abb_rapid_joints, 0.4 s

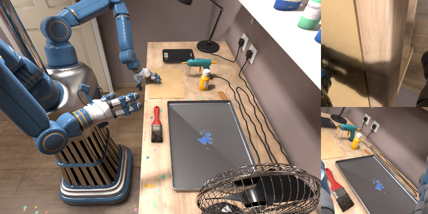R joints 35 14 -17 133 81 80 -95, 388 -281 317, 73 68 -7, 65 -64 41, 115, tips 0 -72 116, 15 70 117, -15 70 117. L joints 38 60 27 126 34 -46 -69, 449 193 -12, 48 0 -88, -88 0 -48, 112, tips 0 68 116, 15 -67 117, -15 -67 117. Torso joints 284. Camera 501 -709 726, 1 69 -72, 100 -2 0
T_ROB_R: MoveAbsJ [34.6,13.7,-17.1,132.6,81.0,79.8,-94.6], vmax, fine, tool0;
T_ROB_R: g_MoveTo 114.6;
T_ROB_R: Set_thumb [0.0,-71.6,115.8];
T_ROB_R: Set_index [15.3,70.4,117.4];
T_ROB_R: Set_middle [-15.3,70.4,117.4];
T_ROB_L: MoveAbsJ [38.3,59.7,27.4,126.5,34.0,-46.4,-69.3], vmax, fine, tool0;
T_ROB_L: g_MoveTo 111.9;
T_ROB_L: Set_thumb [0.0,67.8,116.0];
T_ROB_L: Set_index [15.1,-66.7,117.3];
T_ROB_L: Set_middle [-15.3,-66.7,117.3];
Set_torso [284.3];

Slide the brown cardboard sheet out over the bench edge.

T_ROB_L: MoveAbsJ [40.4,59.8,26.7,131.8,30.0,-49.8,-66.2], vmax, fine, tool0;
T_ROB_L: g_MoveTo 98.6;
T_ROB_L: Set_thumb [0.0,67.8,115.5];
T_ROB_L: Set_index [15.2,-64.1,118.4];
T_ROB_L: Set_middle [-15.2,-64.1,118.4];
